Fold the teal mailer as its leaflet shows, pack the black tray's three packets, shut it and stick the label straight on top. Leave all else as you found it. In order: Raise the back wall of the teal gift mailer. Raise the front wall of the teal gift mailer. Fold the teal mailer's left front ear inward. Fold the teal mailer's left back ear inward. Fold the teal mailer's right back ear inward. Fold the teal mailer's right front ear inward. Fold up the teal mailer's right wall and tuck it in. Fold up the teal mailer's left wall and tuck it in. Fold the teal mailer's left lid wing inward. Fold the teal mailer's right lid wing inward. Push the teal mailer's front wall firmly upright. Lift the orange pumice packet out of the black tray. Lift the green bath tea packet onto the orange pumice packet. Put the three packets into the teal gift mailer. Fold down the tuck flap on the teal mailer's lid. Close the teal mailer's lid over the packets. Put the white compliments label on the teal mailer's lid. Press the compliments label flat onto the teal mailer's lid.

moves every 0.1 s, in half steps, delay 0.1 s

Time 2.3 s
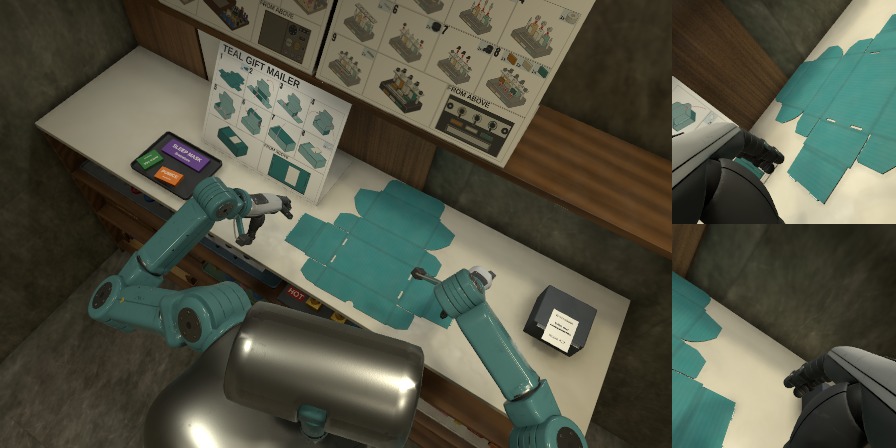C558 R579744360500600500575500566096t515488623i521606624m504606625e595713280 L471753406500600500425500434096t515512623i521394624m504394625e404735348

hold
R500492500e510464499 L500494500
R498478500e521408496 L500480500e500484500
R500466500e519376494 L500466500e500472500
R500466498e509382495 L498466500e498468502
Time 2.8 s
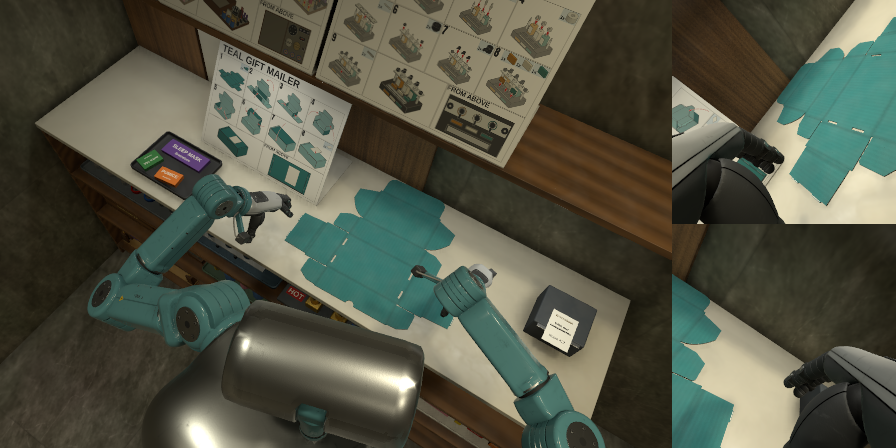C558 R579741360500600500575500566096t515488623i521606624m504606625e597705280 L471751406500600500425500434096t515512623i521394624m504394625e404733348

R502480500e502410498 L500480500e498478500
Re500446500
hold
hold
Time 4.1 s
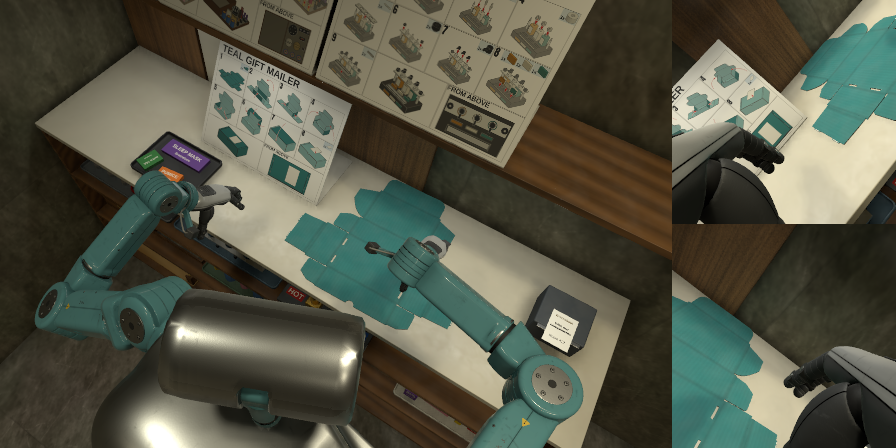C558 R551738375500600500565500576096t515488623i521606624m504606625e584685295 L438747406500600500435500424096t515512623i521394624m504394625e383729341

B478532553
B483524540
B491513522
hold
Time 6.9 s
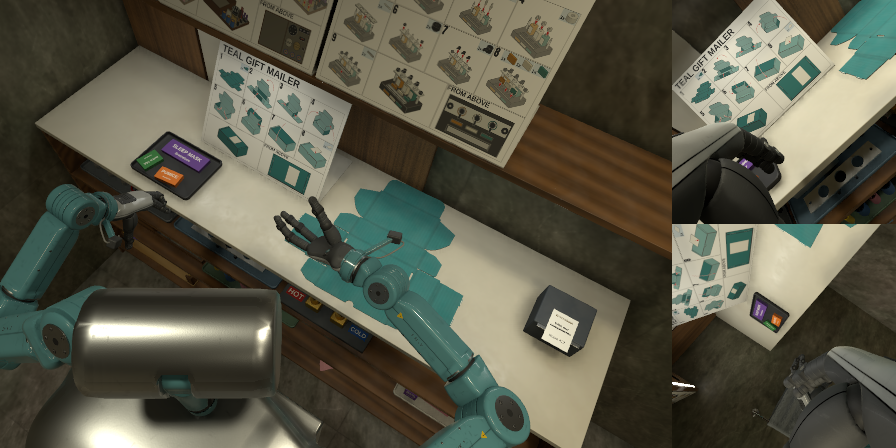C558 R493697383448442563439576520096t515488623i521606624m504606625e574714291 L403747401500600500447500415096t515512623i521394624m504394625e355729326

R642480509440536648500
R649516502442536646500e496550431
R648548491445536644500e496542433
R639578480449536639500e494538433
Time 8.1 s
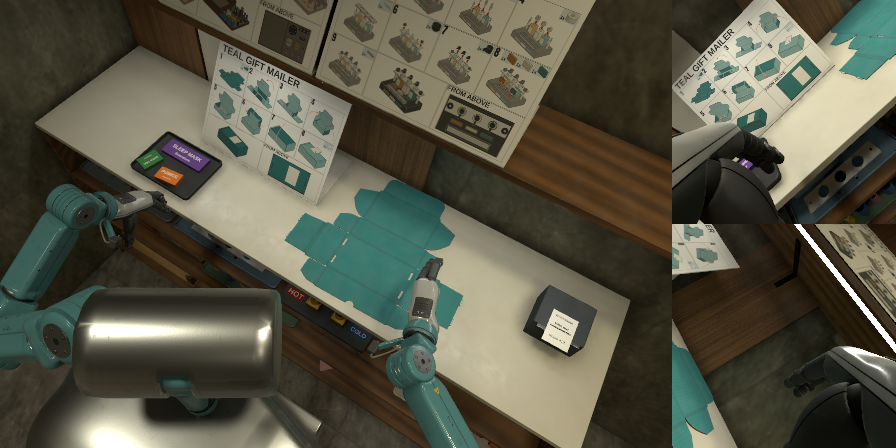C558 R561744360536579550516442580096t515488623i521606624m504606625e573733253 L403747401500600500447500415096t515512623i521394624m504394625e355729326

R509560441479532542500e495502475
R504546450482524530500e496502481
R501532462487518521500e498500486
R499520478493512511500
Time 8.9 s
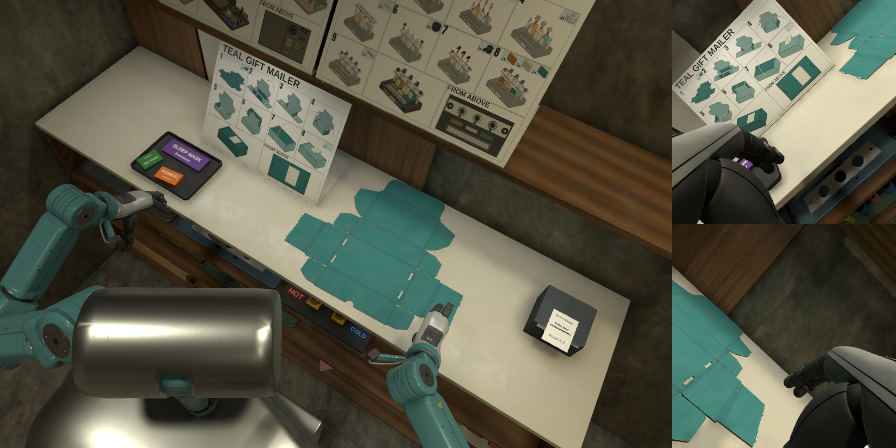C558 R562758345518594529551466579096t515488623i521606624m504606625e572733246 L403747401500600500447500415096t515512623i521394624m504394625e355729326

hold
Rt502501500i500501499
Rt527518502i501506497m500506499
Rt554548492i503523488m500520496
Rt558577473i504530481m500534487
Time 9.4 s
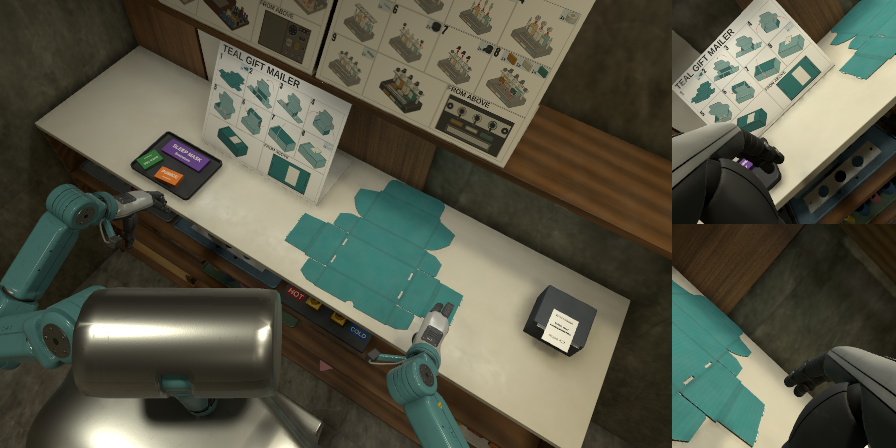C558 R562758345518594529551466579096t529495625i522609623m504609625e571733246 L403747401500600500447500415096t515512623i521394624m504394625e355729326

Rt528591455i504528479m500534484
Rt491576457m500523485
Rm500512491
Ri501505494m500508492
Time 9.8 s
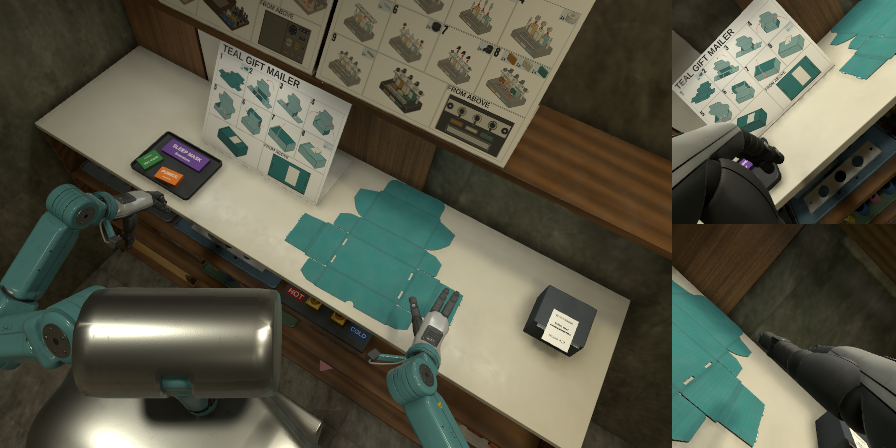C558 R562758345518594529551466579035t571593579i526640601m504647609e571733246 L403747401500600500447500415096t515512623i521394624m504394625e355729326

Rt490506498i501503496
Lt513510496i501492496m500487497
Lt512518492i502494497m500484495
Lt511519490i503494497m500484495
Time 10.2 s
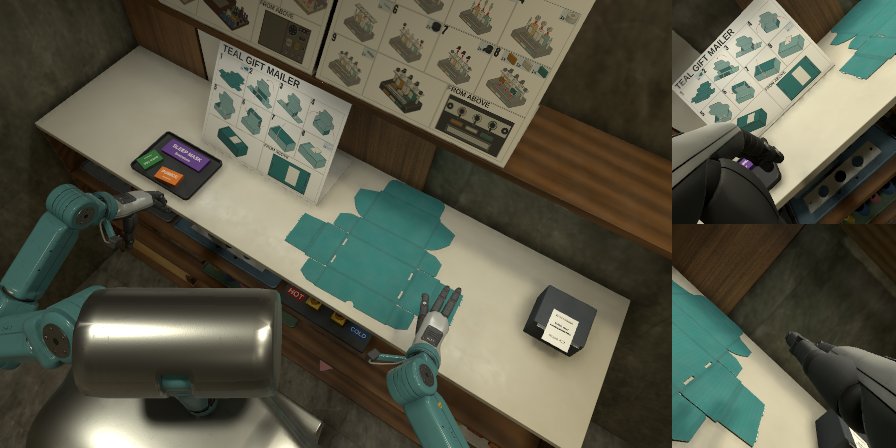C558 R562758345518594529551466579029t556603575i527643597m504653602e571733246 L403747401500600500447500415096t521516622i522392623m504388624e355729326

Lt510513492i502494497m500485493
Lt511506495m500485493
Lt510502498m500485492
Lt511501497i501494497m500489493
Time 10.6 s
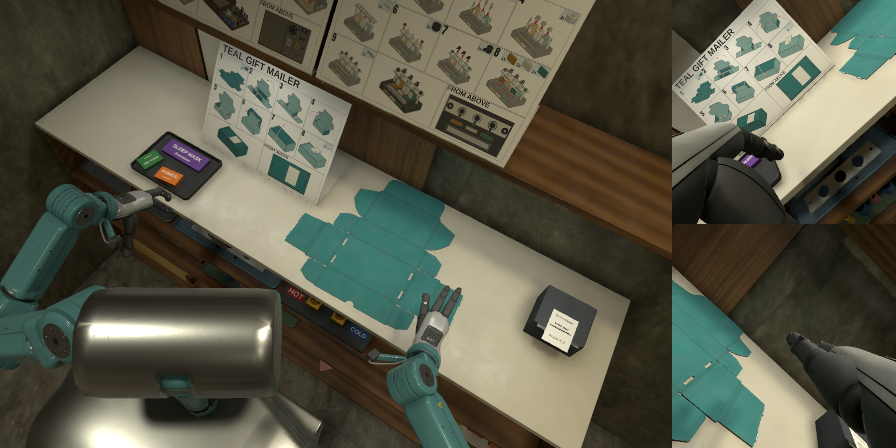C558 R562758345518594529551466579029t556604575i527643597m504653602e571733246 L403747401500600500447500415096t535532613i524390623m504368616e355729326

Lt513501496i501494497m501491495
Lt515503493i501494497m501494496
Lt516501494i500494497m500495497
Lt512500496i500494497m500495497
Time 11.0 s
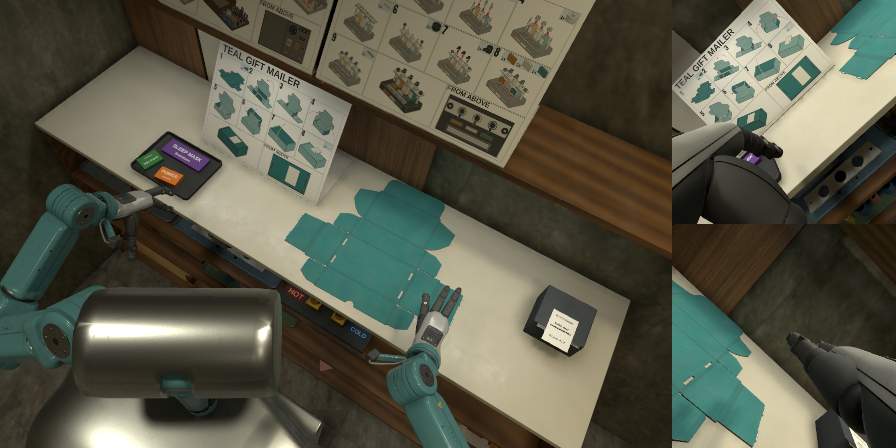C558 R562758345518594529551466579029t556604575i527643597m504653602e572733246 L403747401500600500447500415096t551532609i524388621m505357609e355729326

Lt509500496i500494496
Lt511502492i500494496m500496497
R500500502 L502500500t512504490i501494496m500496496
R503506510496500504500 L536510504t510501493m500496496
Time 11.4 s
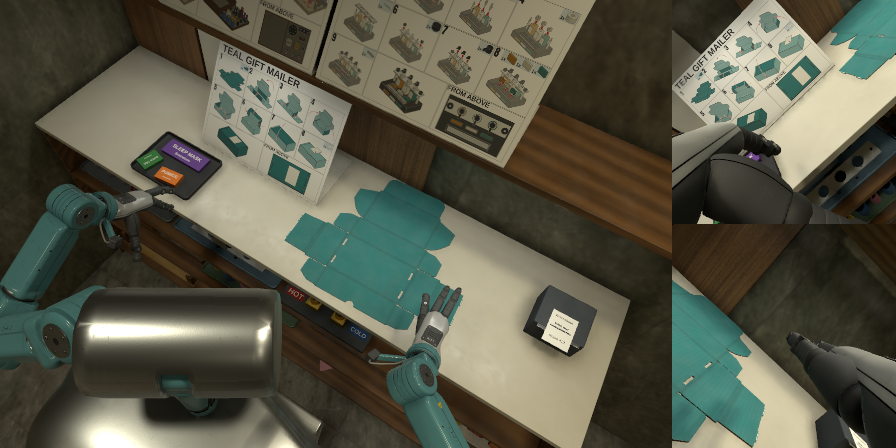C558 R562758345518594529551466579029t556604575i527643597m504653602e572733246 L403747401500600500447500415096t565530604i524384620m504351606e355729326

R508514521487500507500 L577522509498500502500t507500495i501494496m500497497
R511518529485498510500 L605528512t508499495i500494496m500498498
R510520531485498510500 L609528513498500502500t509498494i500494496
R511518529485500510500 L609528513496500502500t508498494i500494496
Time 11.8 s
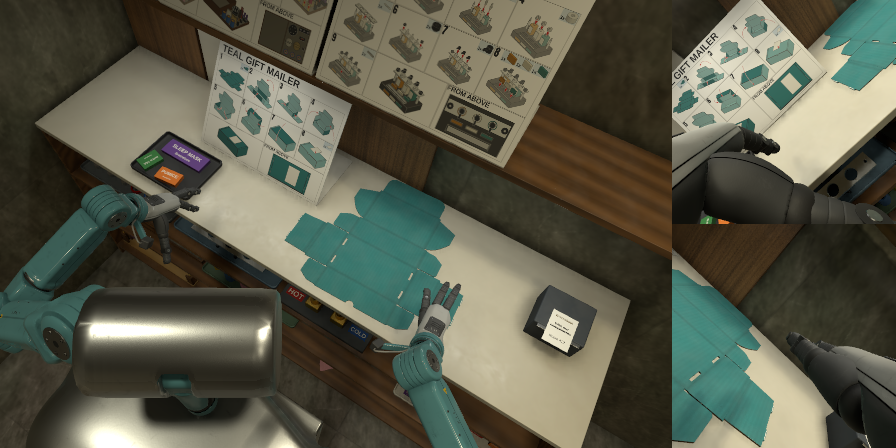C558 R563761349513597521552475582029t556604575i527643597m504653602e572733251 L419751402499600499447498415096t577529597i524381618m504348602e356728335

R511518529483500510500 L607528513t509498493i501494496m500499500e555516581
R512518532483498510500 L609530515498500500500i501494496e574534569
R510520531485498510500 L609530513498500500500t505499497i501494496
R510520531485500510500 L609528513496500500500t507498495i500494496
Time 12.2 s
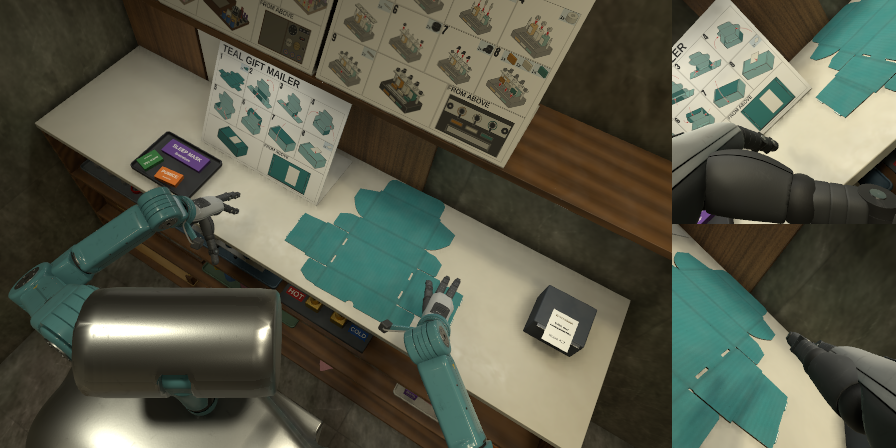C558 R565765355506599509552489585029t556604575i527643597m504653602e572733260 L441758405497600496447495415096t587526590i525378616m504346602e367731351

R512518532485500510500 L609528511496500502500t508498493i500494496
R514518532485500510500 L609528511t509500489i500494496
R512520532485500508500 L609528513498500500500t508502487i501494496
R511522527487498507500 L609530513498500500500t507502488i501495496
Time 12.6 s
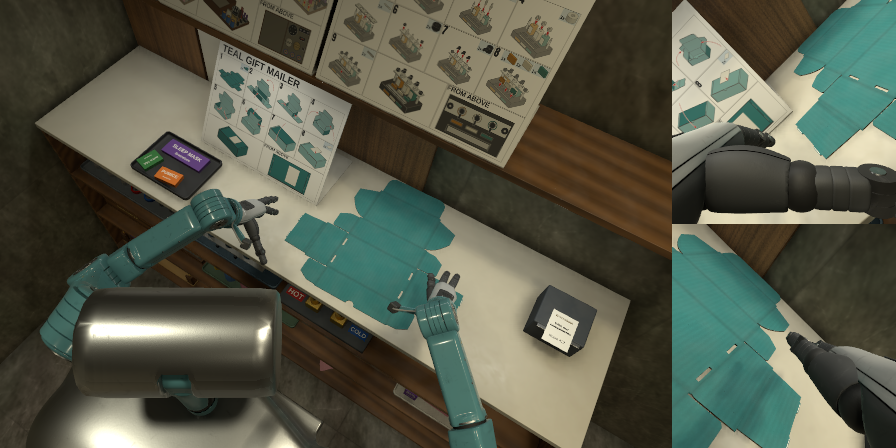C558 R568769361498600497553503585029t556604575i527643597m504653602e570732270 L464764407496600494448492415096t597518584i525372612m504346602e388739361

R509526523491498505500 L607530513498500502500t507499488i501495495
R508530515496500504500 L599534512t506498491i501495496
R505532511 L587540512498500500500t506497491i500495495
R503532506 L559552513i500495495
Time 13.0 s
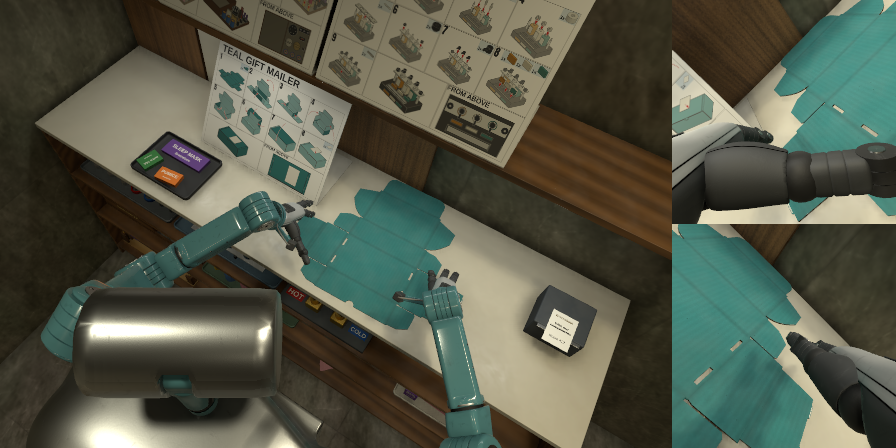C558 R569775366495599491552510585029t556604575i527643597m504653602e569732276 L486770410494599492448490415096t605518571i526368609m504346602e410741365

R503532506 L529560513t505497493i500495495
R502522504 L507548509t505496492
L502522502t505496492i501495495
Lt505497490i501495495
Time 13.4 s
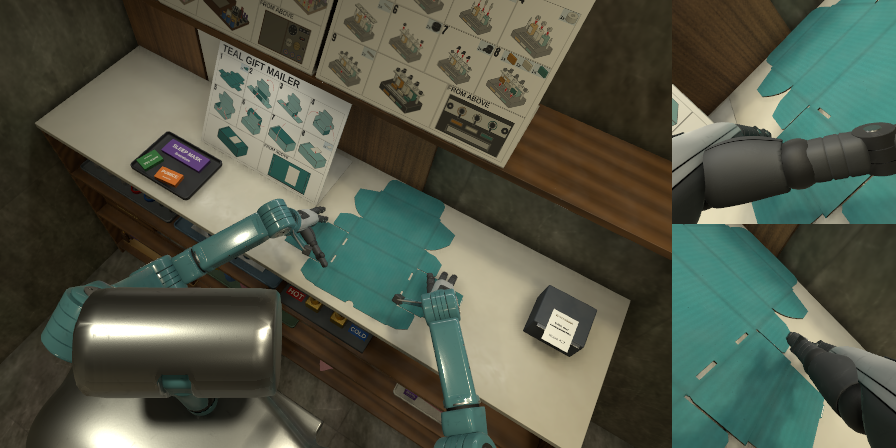C558 R570780367495599491552510585029t556604575i527643597m504653602e567733277 L492780412494599491448489415096t611513562i526366607m504346602e417742364

Lt504497491i501495495
Lt504497488i501495495
R500506500 L498504500t504497486i500495495
R500518498 L498516498t504496488i500495495
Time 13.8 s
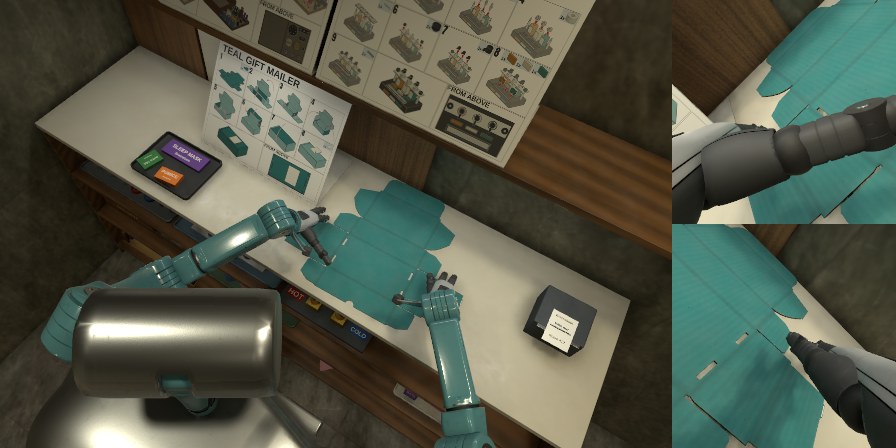C558 R570780367495600491552510585029t556604575i527643597m504653602e567733277 L492780412495599491448490415096t617508551i526362603m504346602e417743363

R496526496 L496526498t503496491i500495495
R497524494 L496524496t502496490i501496495
R495516491 L495516491t501499488i501496495
R492508485 L491508487i500499499
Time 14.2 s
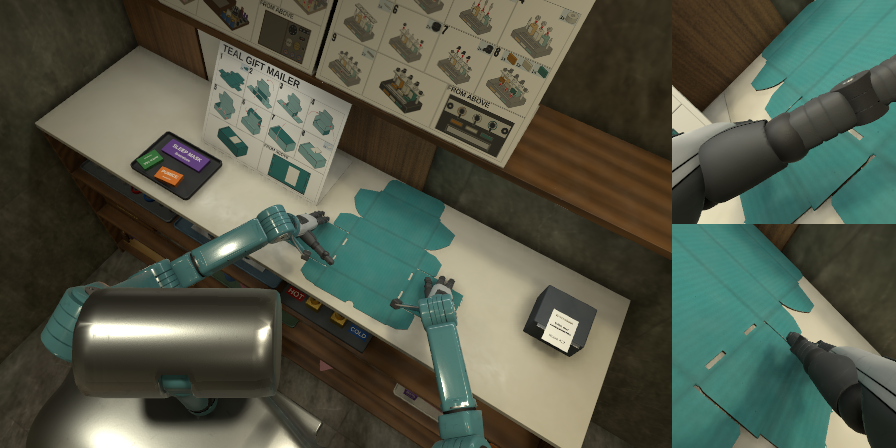C558 R569785366495599491552510585029t556604575i527643597m504653602e566735276 L491785411495599491448490415096t621500539i527356597m504346602e417744362

R487502476e507500479 L488504480
R480500467m501500500e509502471 L483502474i500501500m500499498
R475500459 L478500465i500499499m500498496
R468502450 L473500457i500498497m500497495
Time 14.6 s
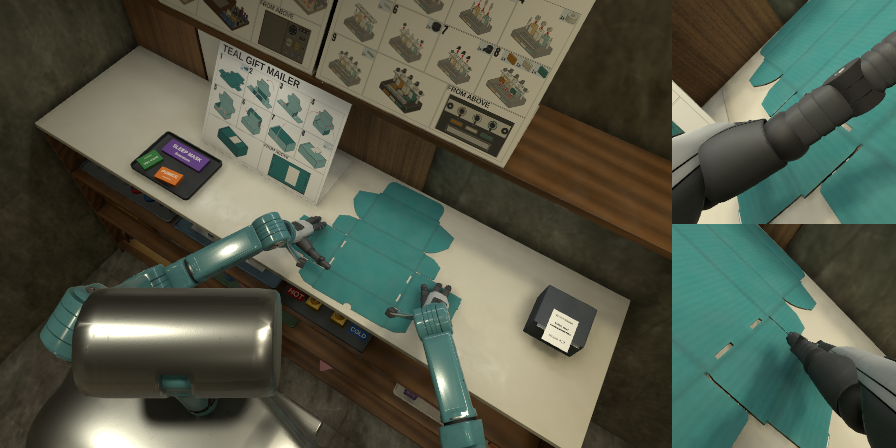C558 R566785360495600492552510585030t556604575i527643597m504654601e567735272 L488785407495600491448490415096t622500532i527357597m504345600e413745360

R466500446500502500500m500499501 L469500452m500501500
R464500443 L468500448500502500500m500503504
R466500444 L468500450
R466502448498502502500 L470502450498502502500i501497496m500504506
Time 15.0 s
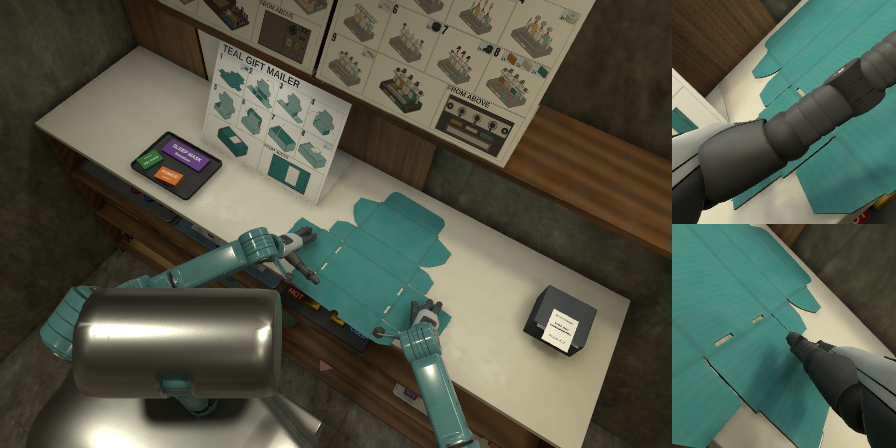C558 R559785349495600492553509584030t556604575i527643597m505653602e567738262 L482785397495600492447491416096t622500532i527356597m504345599e405748355

R469502452 L471502454m500504506
R475500459 L476502463
R481500470 L483502474i500499498m500507508
R490502485m500499502 L491504487m500506506
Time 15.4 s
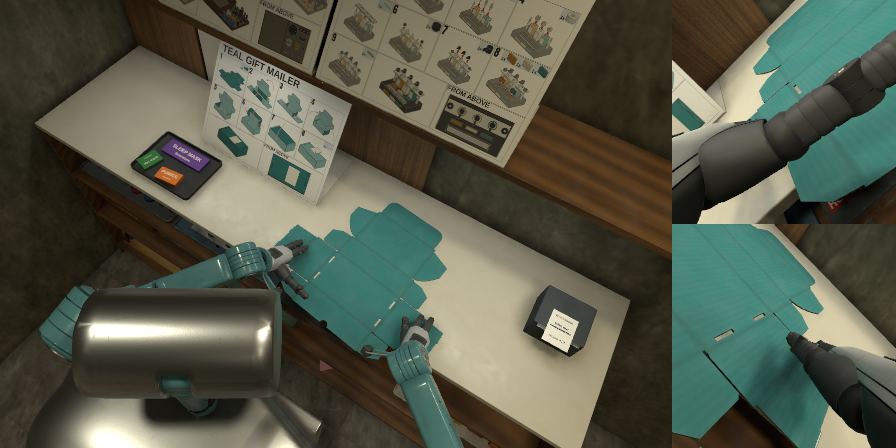C558 R553785339495600492553510584030t556604575i527643597m504654601e567739254 L476785388495600492447490416096t622500532i527354595m504345601e398749350

Lm500501501
Li500498497m500500499
hold
L500502500m499500500
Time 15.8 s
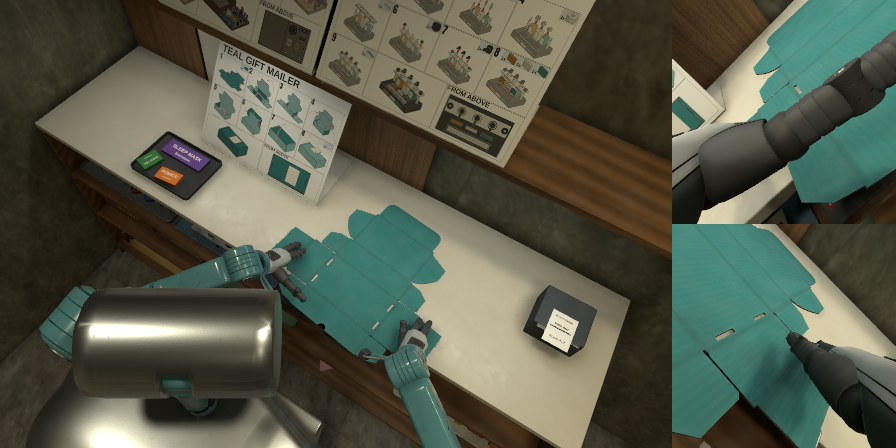C558 R552785338495600492553510584030t556604575i527643597m504654601e567739252 L476785387495600492447490416096t622500532i527356597m505345600e397749349

R500502502 L499492508498506500500m499503503
R498502502 L500480518500510500500m499505505
R498502502 L503478525500510500500m500506506
R496504502 L509486525m500501501
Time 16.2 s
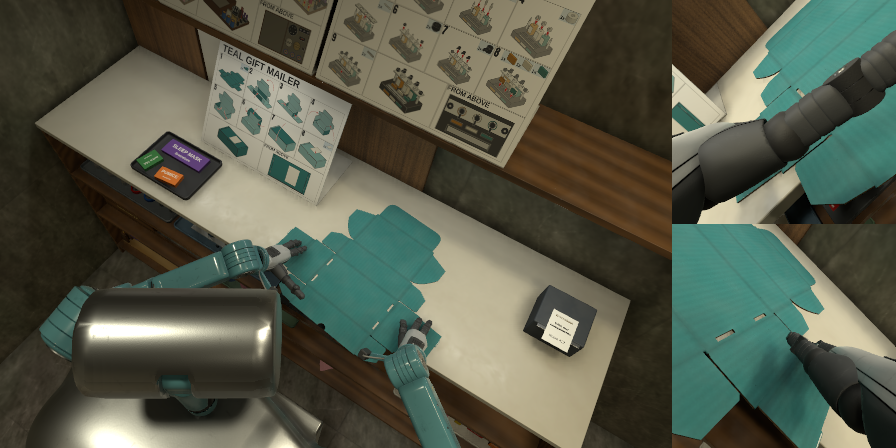C558 R552785338495600492554510584030t556604575i527643597m504654601e566739253 L476783389494600492443490418096t622500532i527356597m504349603e396748350

L517494528m501498498
L526498533
L528500534
R498504502m502498501 L526500531m500499499
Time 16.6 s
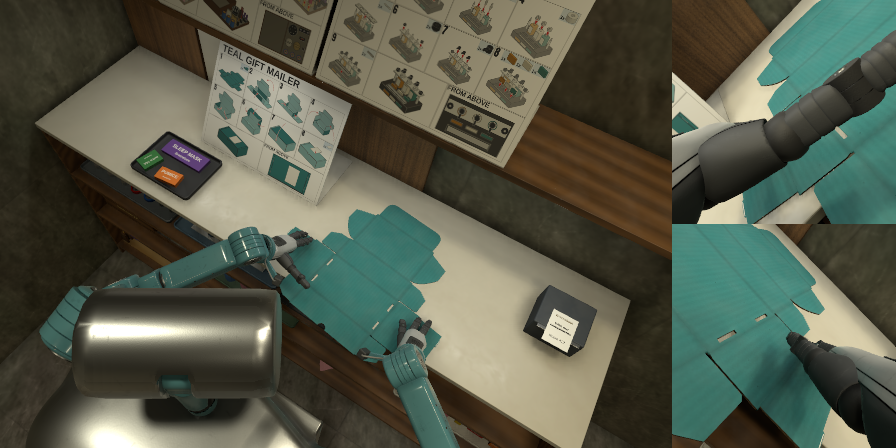C558 R552786339495600492554510584030t556604575i527643597m503654601e566739253 L480782395494599492442490419096t622500532i527356597m504348602e400747354

L519502524
L512506516
R498502500m503498502 L505514507
R498502500 L500520500500502500500
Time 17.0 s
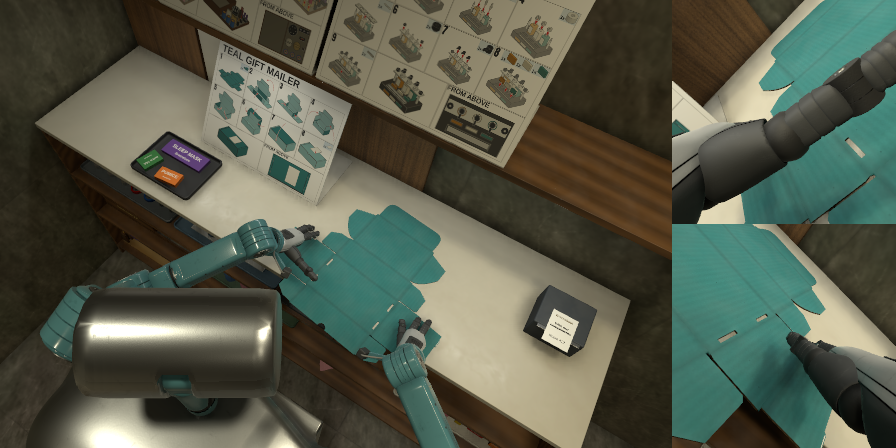C558 R551786339495600492554510584030t556604575i527643597m503654600e566739253 L483782400494599491442490419096t622500532i527356597m504347602e405746357

R498502502 L496522496
L493516493500500500500
R498502500m503497503 L488508484500498500500e483500494
L482504478500496500500m500502503
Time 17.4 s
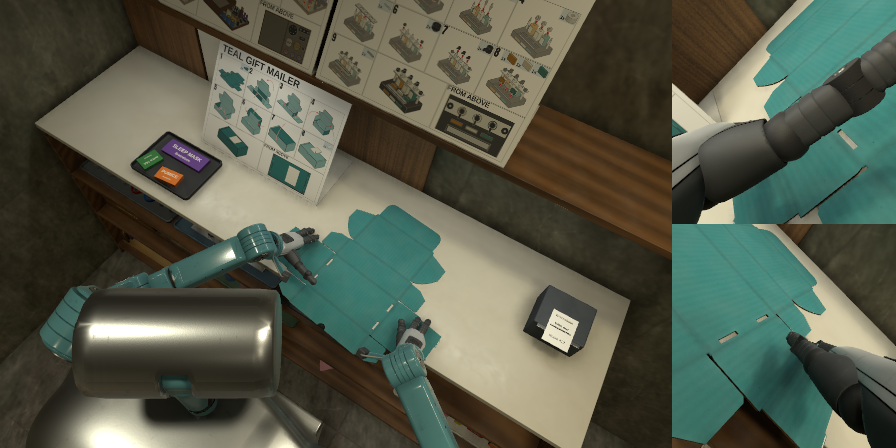C558 R551786339495600492554510584030t556604575i527643597m504654600e566739253 L482786399494600492441490420096t622500532i527356597m505345600e404747356

L476504467500496502500m499504506
Rm502497503 L471502458498494502500
Rm502497504 L471502458498492502500m499507509
L474504465m499506507
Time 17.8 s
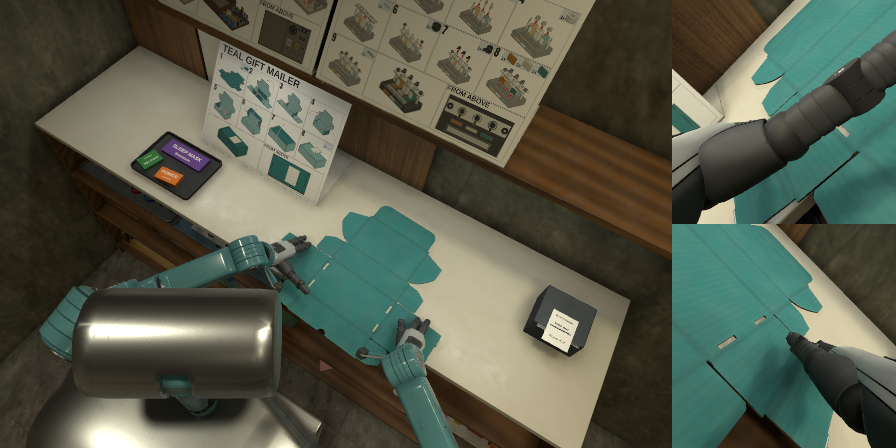C558 R551786339495600492554510584030t556604575i527643597m505654600e566739253 L477786392495600492444491417096t622500532i527356596m504345601e399748352

Rm502497505 L483504476498496502500m499501501
Lm500497496
Lm500496494
Rm501496505 Lm500496494
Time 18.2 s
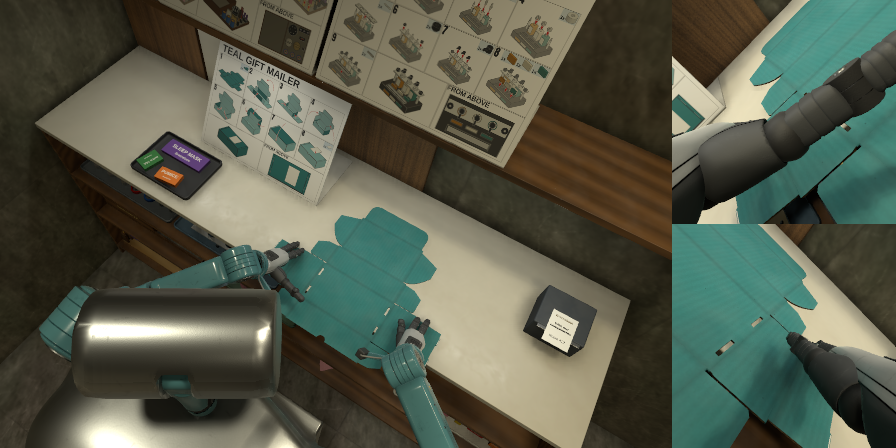C558 R551786339495600492554509584030t556604575i527643597m505654601e566739253 L475786387495600492446490416096t622500532i527356596m504344599e395749349

Rm501497504 Li501496494m500497494
Rm501497503 Lm500503503
Lm500505506
Rm501496504 L502502502i500496494m500505507
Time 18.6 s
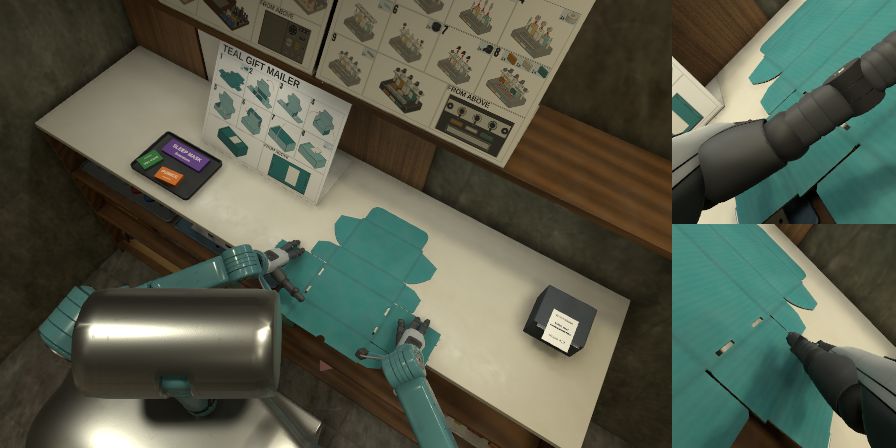C558 R551786339495600492554509584030t556604575i527643597m505654602e566739253 L474786387494599491446490416096t622500532i527354595m504343596e395749349

Rm501496504 Li500498497m500504507
Rm501498502 Li500499498m500504506
Li499500500m500505506
Li500499499m501508509
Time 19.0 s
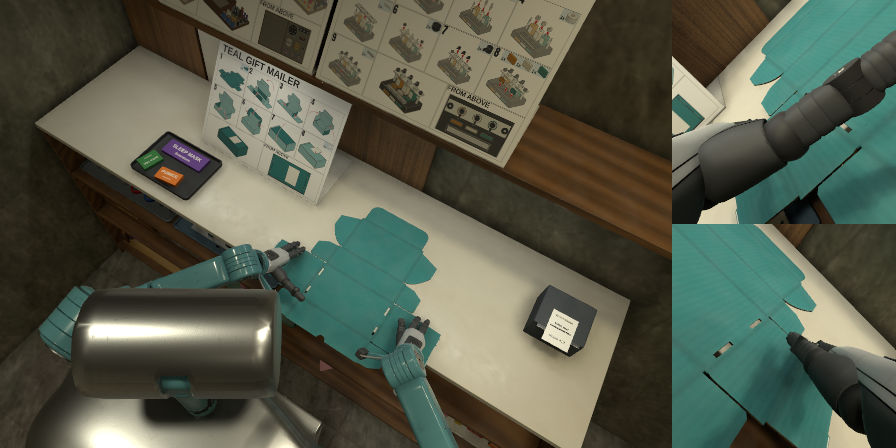C558 R551785339496600493554508584029t556604575i527643597m505652604e566739253 L475786388495600492446491416096t622500532i527354595m504345600e396749349

Rm501499501 Lm501509509
R500498500m501499500 L500498500i501499499m501509510
R502478502m501499500 L502484502i500501501m501508508
R500466504498498502500m501499499e514488514 L502472504m501506506
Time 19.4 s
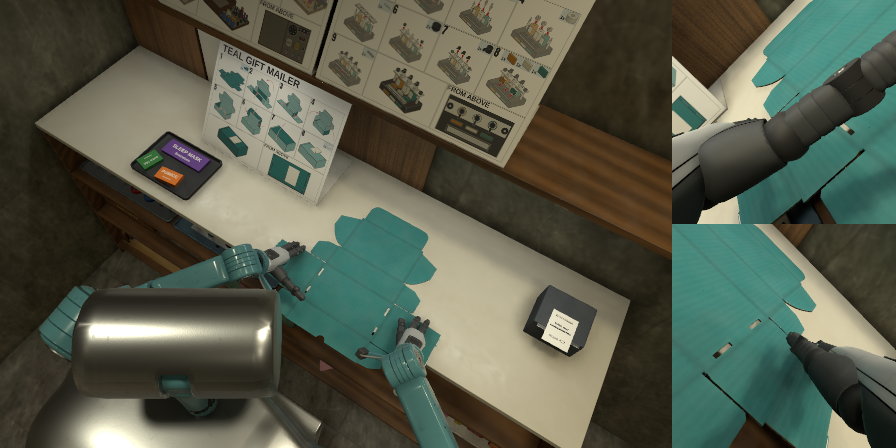C558 R551785339495600492554509584029t556604575i527643597m505651605e566739253 L475785388495600492446491416096t622500532i527354593m505349604e396749349

R495468505502496500500m500502496 L501470508498504500500i500501502m500500499
R485484504504492496500m499504496 L499476512500508498500i500502502m500495494
R469500506511484495500 L492488517500514496500m499494494
R455510509515478494500m499504496 L489498523501518494500i500499498m499496496
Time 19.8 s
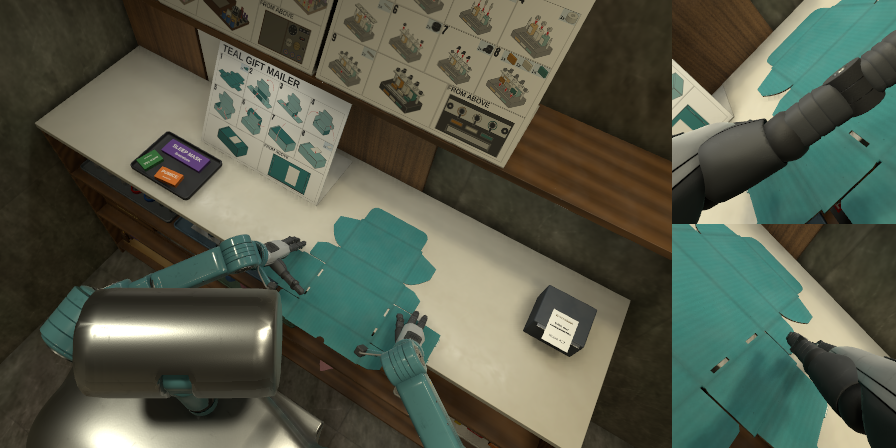C558 R549780340497600494550507586028t556604575i527643597m505650606e568738254 L475780390495600492443491418096t622500532i527357597m505350605e396748352

R448516512519474492500m500503496 L487502527501522494500i500496494
R444518515521472490500m500503496 L487504529501524494500i500496494
R442518515522470488500m500501498 L489506529501526494500i500496495
R443518519522470488500m500499500 L489506529501524494500
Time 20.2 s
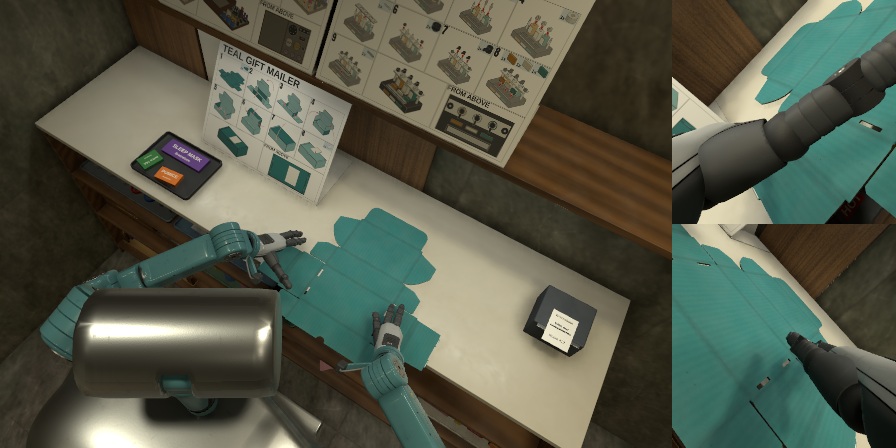C558 R538783343503600508532492594030t556604575i527643597m505654601e564741252 L472780396498600493430494429096t622500532i526357598m504347602e390744355

R443520521521470490500m500499501 L489506529501524494500
R445518524521470490500 L488506531501524494500i500500499
R445518524521470490500e485510504 L490506531501524492500
R448516528521472490500 L492506531501524492500
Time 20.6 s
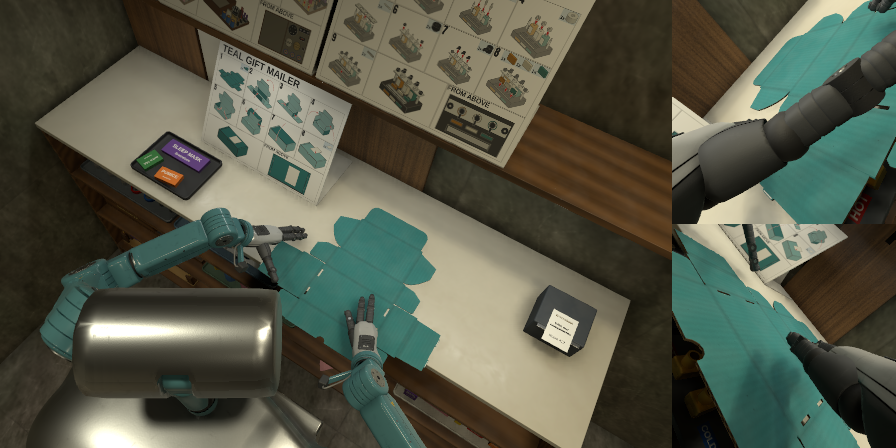C558 R527787349507597524510475596030t556604575i527643597m505653602e560744251 L470782402501600494418497442096t622500532i527355595m504347602e386739359

R452514529519472492500 L492506531501524494500i501498497
R459518523517476494500 L494506532501524494500
R472526517513484495500 L494506532501524494500i501496495
R485534508506492497500 L494504532501524492500
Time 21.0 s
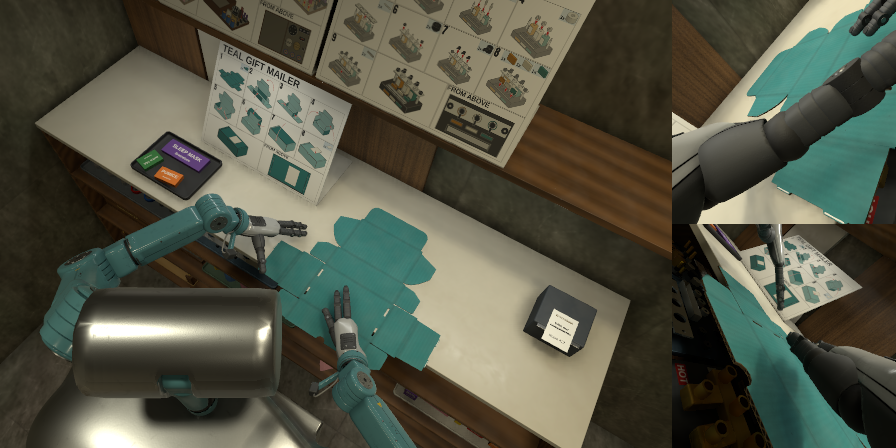C558 R517790355507592538491463592030t556604575i527643597m505653602e557746253 L469783409505600494409502458096t622500532i527356597m504347602e384735363

R494534503 L496506534501524492500i500498497
R500532502 L498508532501524494500i499500500
R502524502504500500500 L501508528501524494500i500502502
R504518502509500495500 L503510525501524492500i500503503
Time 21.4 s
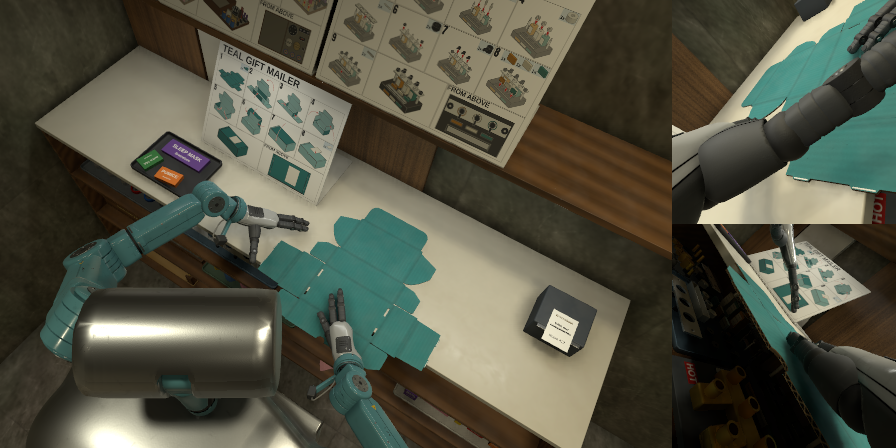C558 R516797356507591540488461591030t556604575i527643596m505653602e553748253 L468784415509599493404506474096t622500532i527354594m504347602e387733367

R505516505518500488500i500499501 L506514521499522492500
R507516509526502483500i500499502e447522472 L510516517497522492500i500501501
R509516511531502479500e429528469 L512518516497522492500
R511516511529502479500e419526472 L512518514497520492500
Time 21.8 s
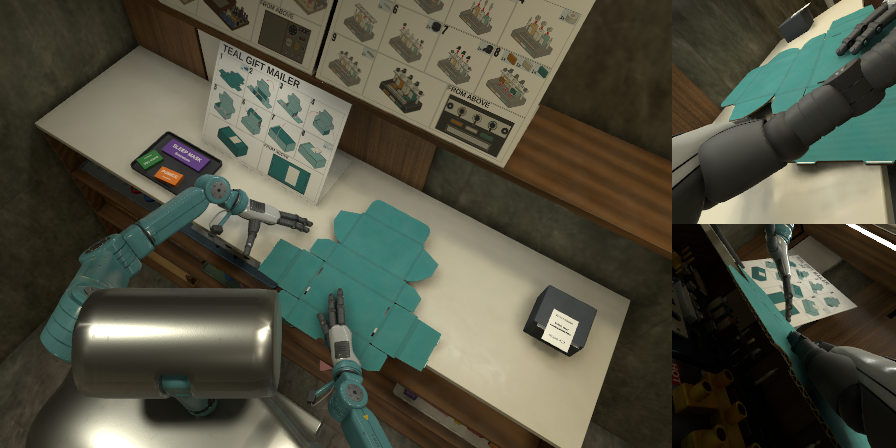C558 R517799358514583554485448584030t556604574i527644596m504654602e546752249 L470787419514599489401513490096t622500532i527357597m504347602e394733370

R511516509524502481500e431520484 L513518510497518492500
R511516509522502481500e468508502 L513516510497518492500
R509514509518500484500e498502516 L519516506497518494500
R507510507513500489500i500497503 L526514503497516494500
